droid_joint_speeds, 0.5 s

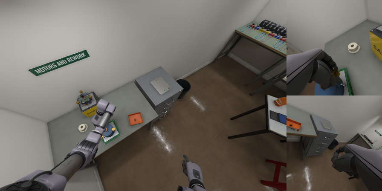R joints -44 -8 134 -2 -53 -7, 232 -251 246, 0 -1 -100, 100 0 0, 0, tips 32 78 94, 26 110 121, 5 41 64, -11 37 59, -27 36 54. L joints 13 13 61 -5 -107 151, 338 459 138, 0 1 -100, 92 -38 0, 16, tips 15 -31 124, 22 -62 126, 5 -62 125, -12 -42 56, -28 -40 51. Torso joints 702. Base. Camera 223 21 1019, 47 15 -87, 31 -95 0

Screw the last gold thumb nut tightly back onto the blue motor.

[0.00, 0.00, 0.00, 0.00, 0.00, 0.00, 1.00, 0.000, 0.000, 0.000, 0.000, 0.000, 0.000, 0.000, 0.000, 0.000, 0.000, 0.000, 0.000, 0.000, 0.000, 0.000, 0.06, 0.00, -0.04, 0.19, -0.10, 0.32, 0.99, 0.000, 0.000, 0.000, 0.000, 0.000, 0.000, 0.000, 0.000, 0.000, 0.000, 0.000, 0.000, 0.000, 0.000, 0.000, 0.000, 0.000, 0.000, 0.000]
